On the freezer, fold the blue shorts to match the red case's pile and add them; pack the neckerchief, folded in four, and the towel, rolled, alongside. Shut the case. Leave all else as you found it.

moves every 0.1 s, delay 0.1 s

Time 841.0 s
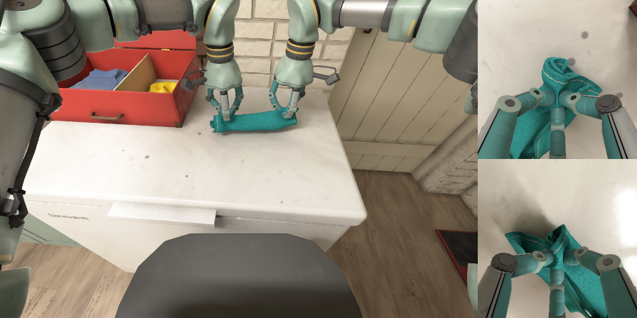C547 R529583371496600499418497443008t500488643i511508643m490505642e576518317 L489583368504600500410503544006t500510643i509494643m490495644e434518320 E500548

R501490492 L497490493
R501490492 L497490493
R501490493 L497491493
R501491494 L498492494
R501493495 L498494495
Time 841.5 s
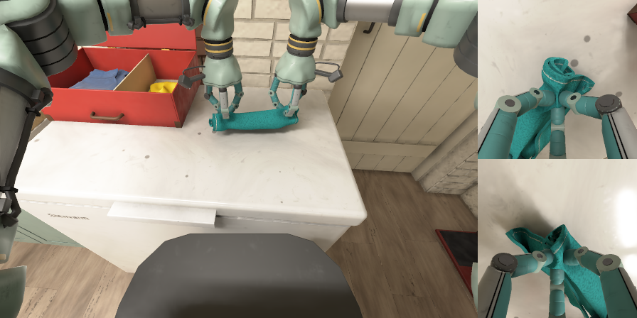C547 R529580369496600499418497443008t500488643i511508643m490505642e578516316 L488579365504600500410503544006t500510643i509494643m490495644e433516319 E500548

L498495496
hold
hold
hold
R501495497 L498496497
R501493495 L497494495
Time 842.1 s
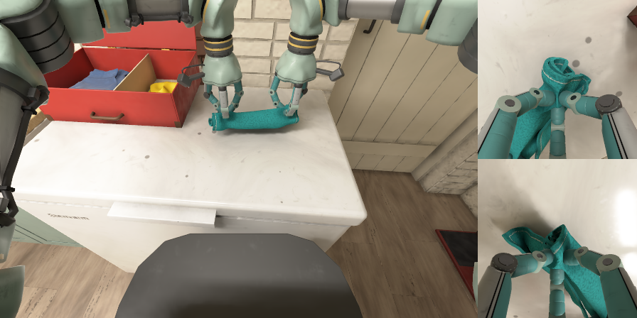C547 R529579368496600499418497443008t500488643i511508643m490505642e578515315 L488578364504600500410503544006t500510643i509494643m490495644e432515318 E500548

R501490491 L497491492
R501488489 L497488489
R500485487 L497486487
R500484486 L497485486
R500484485 L497484485
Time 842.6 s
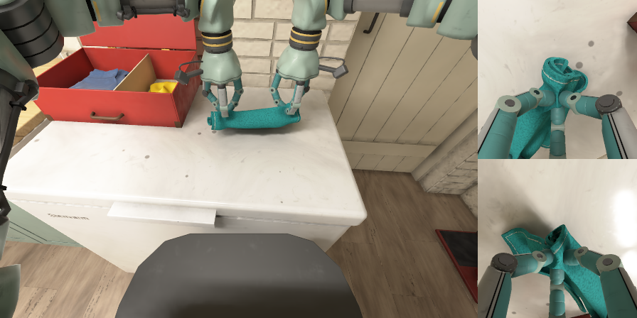C547 R529575365496600499418497443008t500488643i511508643m490505642e579513314 L488575361504600500410503544006t500510643i509494643m490495644e431513317 E500548

R500484485 L497484485
R500484485 L497484485
R500484485 L496485484
R500484485 L496485484
R500484484 L496485484
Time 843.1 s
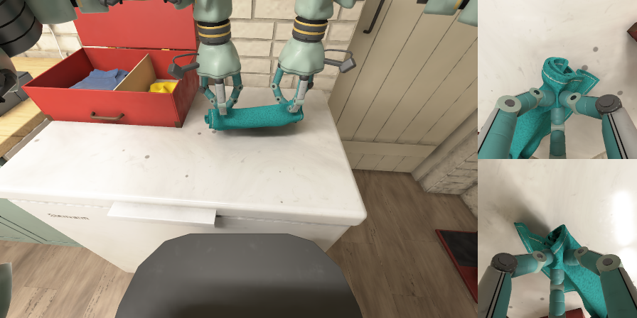C547 R528569359496600500418497443008t500488643i511508643m490505642e582509311 L488569356504600500410503544006t500510643i509494643m490495644e428509315 E500548

R500485484 L497485484
R500485484 L497485484
R500485484 L497485484
R500485483 L496486484e496489492
R500485483 L496486483
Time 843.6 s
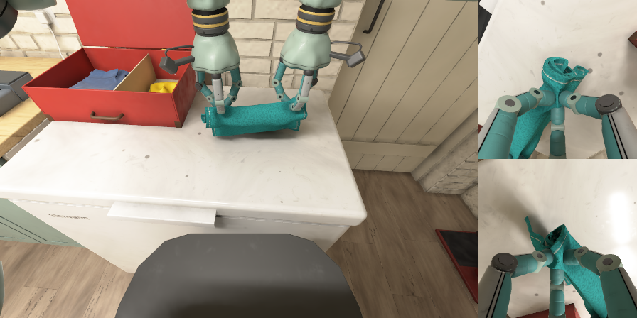C547 R528564353496600499418497443008t500488643i511508643m490505642e584505308 L487564350504600500410503543006t500510643i509494643m490495644e425505312 E500548

R500486483 L496486483
R500487484 L497487483
R500487485 L497488485
R500489487 L497490487
R500491489 L497492489
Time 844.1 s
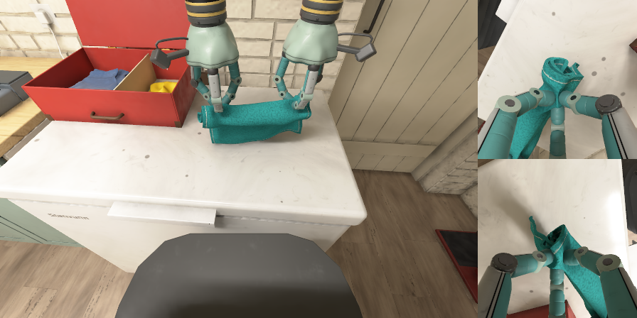C547 R528559347497600500418497443008t500488643i511508643m490505642e586502305 L487559344504600500410503544006t500510643i509494643m490495644e423500309 E500548

hold
hold
hold
hold
hold
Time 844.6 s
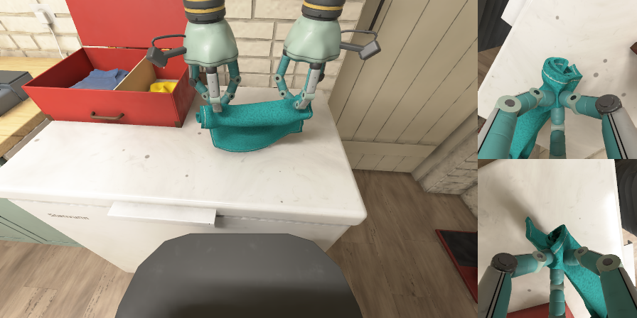C547 R527558345496600499418497443008t500488643i511508643m490505642e586501304 L486558342504600500410503543006t500510643i509494643m490495644e422499308 E500548

L498498498
hold
hold
hold
hold
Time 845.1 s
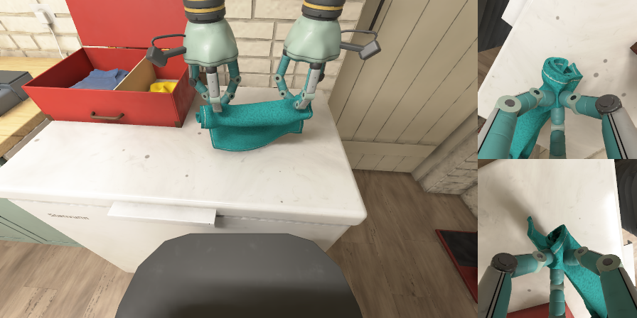C547 R527558345496600499418497443008t500488643i511508643m490505642e586501304 L486557342504600500410503543006t500510643i509494643m490495644e422499307 E500548

hold
hold
hold
hold
hold
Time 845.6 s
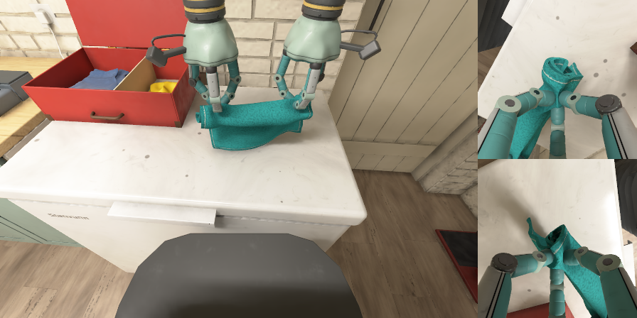C547 R527558345496600499418497443008t500488643i511508643m490505642e586501304 L486557342504600500410503543006t500510643i509494643m490495644e422499307 E500548

hold
hold
hold
hold
hold
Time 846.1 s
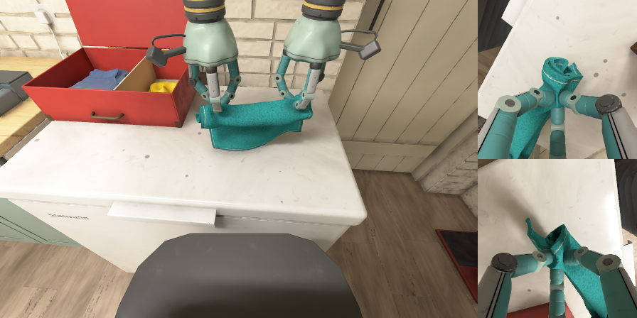C547 R527558345496600499418497443008t500488643i511508643m490505642e586501304 L486557342504600500410503543006t500510643i509494643m490495644e422499307 E500548

hold
hold
hold
R501497497499500500500 L498498497499500500500
R501496494497500500500 L498497495497500500500
R501495492494500499500 L497495492494500500500
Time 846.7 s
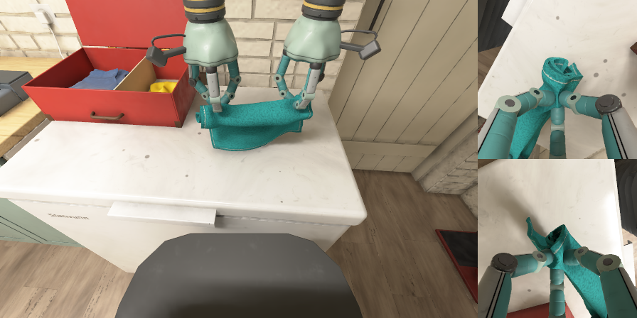C547 R527558345496600499418496443008t500488643i511508643m490505642e586501304 L486557341504600500410504543006t500510643i509494643m490495644e422499307 E500548

R500494490492500499500 L497495490491500500500
R500495488490500499500i477484482 L497495488489500500500
R500495488489500499500 L497496488488499500500
R500496487488500499500 L497497487488500499500
R500497488487500499500 L497498488488500499500
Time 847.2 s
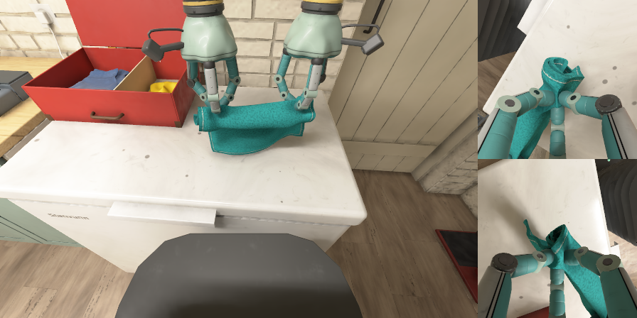C547 R527556341497599488418491444008t500488643i511508643m490505642e584500304 L486556338504599488410509543006t500510643i509494643m490494644e423499308 E500548

R500499488486500499500 L497499487486500499500
R499500488484500498500t500518489 L497500488484500499500m527515479
R500502489482500498500 L497503489481500499500
R500504491481500498500 L497505492481500499500i475515480
R500506495485500499500 L498506495485500499500
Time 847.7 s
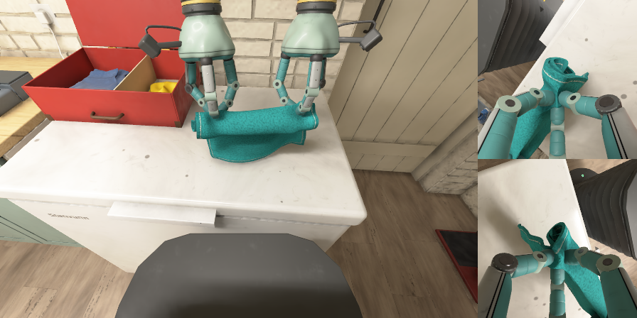C547 R527556336499595468418481446008t500489643i511509643m491506642e579501307 L486556333506595468410519540006t500510643i509494643m490494644e424502310 E500548

R501507498490500499500i476484481 L498507498490500500500
R501508502 L499508501
R502508504497500500500 L499508504497500501500
R502507506498500500500 L499508505498500500500
R502506506m523486483 L499506506498500500500
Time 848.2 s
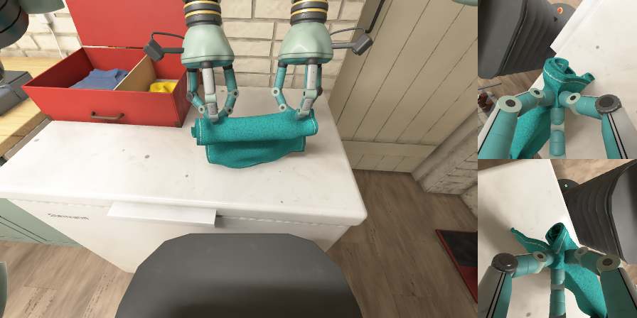C547 R527559336500589454417474450008t500489643i511509644m491506642e575504311 L486559332507589455411526537006t500510643i509494644m490494644e427507313 E500548

L499504504
hold
hold
R501499499t500518489
hold
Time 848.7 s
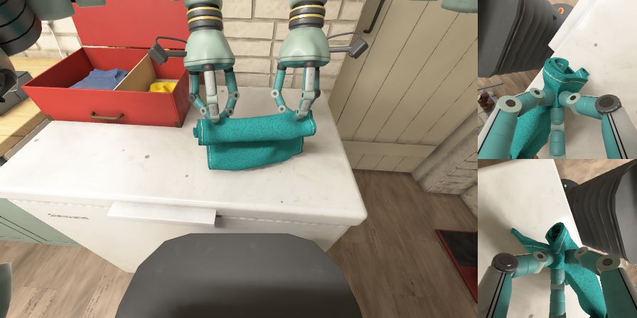C547 R527561337500588453417473450008t500489643i511509644m491506642e574505312 L486561334507588454411527536006t500510643i509494644m490494644e428508314 E500548

hold
R501500500 L498498500
R502502502 L498496502
R502504504 L499493504501500501500
R502505506501500499500 L499492506
R502505508 L499492508
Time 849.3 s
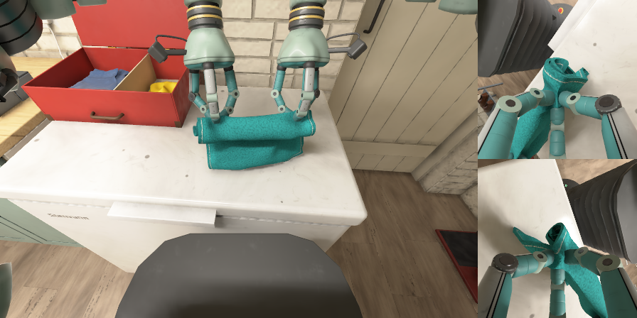C547 R527562338500588453418473450008t500489643i511509644m491506642e573506312 L486560335507588454411527537006t500510643i509494644m490494644e429508314 E500548

R502504510502500500500 L499494509502500500500
R502503511 L499496511
R502502511 L499498511
R502501512 L500499512
R503501512501500499500 L500500512501500501500
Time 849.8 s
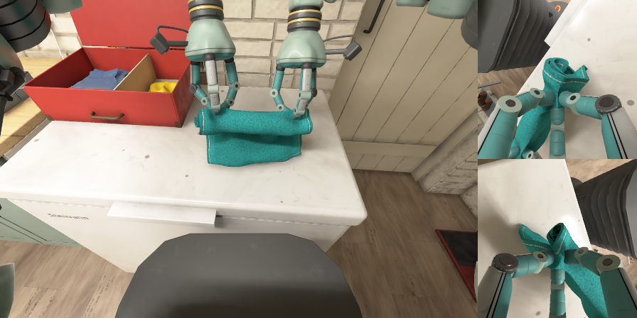C547 R527564343500589455418474450008t500489643i511509644m491506642e571508314 L486559339507589455411526537006t500510643i509494644m490494644e433507315 E500548

R503501513 L500500513
R503501513502500500500 L499501513
R502501512 L499501512501500500500
R502501512 L499502512
R502502512 L499503511501500500500
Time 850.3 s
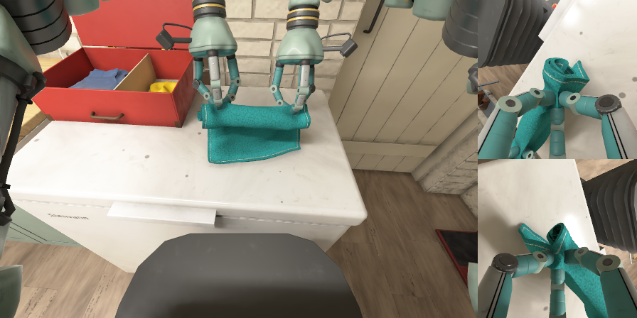C547 R528565348499590456418474449008t500489643i511509644m491506642e567509315 L487559345507590456411525537006t500510643i509494644m490494644e438508316 E500548

R503502512501500499500 L499504511501500501500
R503503511 L499504511502500501500
R503503510 L500504511
R502504509501500500500 L500505510
R502504509502500500500 L499506509
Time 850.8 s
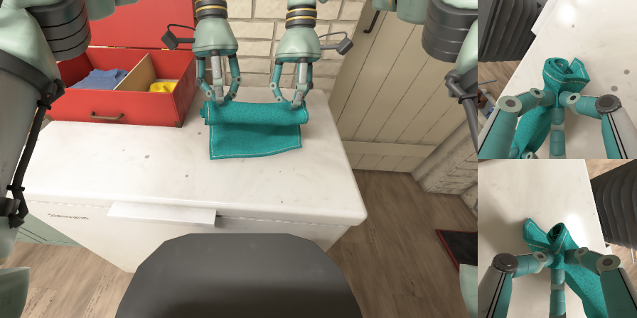C547 R528566354500590456418475449008t500489643i511509644m491506642e562511317 L487561350507590457411525538005t500510643i509494644m490494644e443511317 E500548

R502503508 L499505507501500500500
R502502505 L498504505
R502501502
hold
hold
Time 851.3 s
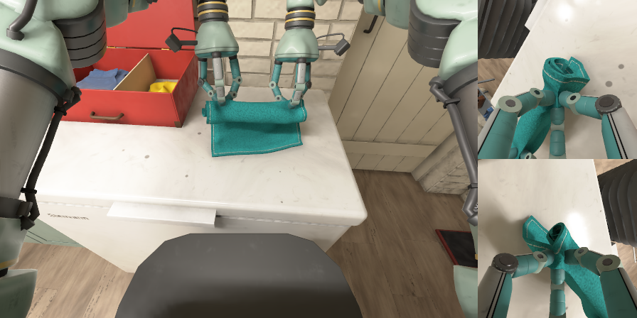C547 R528567357499591457418475449008t500489643i511509644m491506642e560513318 L487564354507590458411524538005t500510643i509494644m490494644e446513318 E500548

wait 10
R501500500502500499500 L499500499502500501500
R501501501504500499500 L499502501504500501500
R502503503506500500500 L499504503506500501500
R503504504508500500500 L498505504508500501500
R503505506509500500500 L498507505509499501500
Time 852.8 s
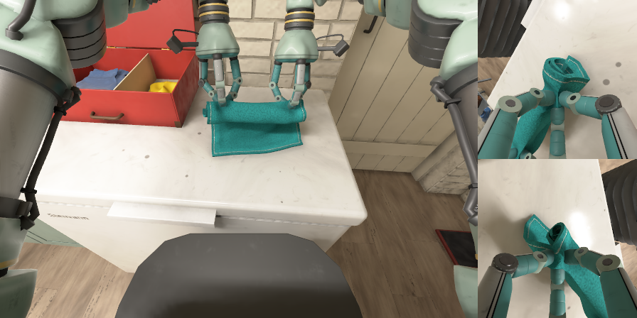C547 R528568358500592460418477448008t500489643i511509644m491506642e561513318 L488565355506592461411523539005t500510643i509494644m490495644e446513318 E500548

R503505507510500500500 L499507506510499501500
R502506507511500501500 L499508507511499501500
R502506507511500501500m524486482 L499508507511500501500
R502507507511500501500 L498508508511500501500
R502507508512501501500 L499508507511500501500
